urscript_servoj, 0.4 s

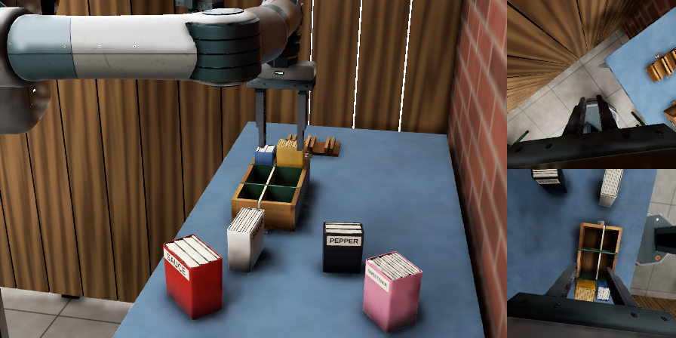R joints 93 22 -93 97 -88 87 2, 604 -57 141, 1 0 -100, -95 30 -1, 66. L joints -17 128 3 121 115 -58 77, 450 451 208, 0 0 -100, 72 -69 0, 26. Torso joints 723. Base. Camera 444 -1301 627, 8 91 -40, 100 -8 0
servoj([1.6293, 0.3915, -1.6272, 1.6954, -1.5340, 1.5257, 0.0355]) # right
rq_move(123) # right
servoj([-0.3043, 2.2269, 0.0555, 2.1159, 2.0144, -1.0200, 1.3507]) # left
rq_move(203) # left
set_torso([0.723])
set_base([0.000, 0.000, 0.0000])

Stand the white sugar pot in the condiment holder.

servoj([1.6289, 0.7153, -1.6250, 1.9691, -1.5374, 1.5342, 0.0275]) # right
servoj([-0.3047, 2.2280, 0.0557, 2.1161, 2.0140, -1.0201, 1.3517]) # left
set_base([0.000, 0.000, 0.0007])
